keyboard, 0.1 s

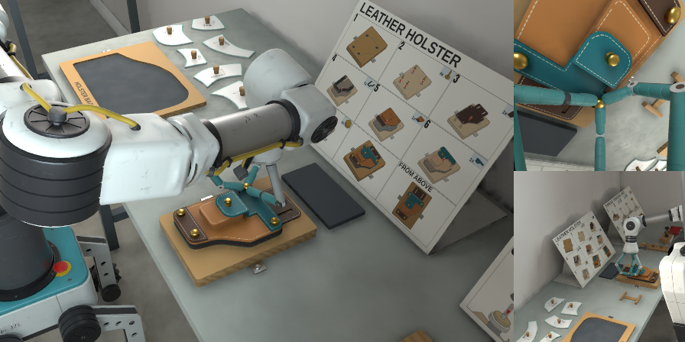R -23 689 745, -18 96 22, -59 -29 75, 7, tips 0 -9 161, 8 6 165, -9 7 165. Base. Camera 704, 0 64 76, 100 0 0

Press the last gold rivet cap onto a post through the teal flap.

> z6
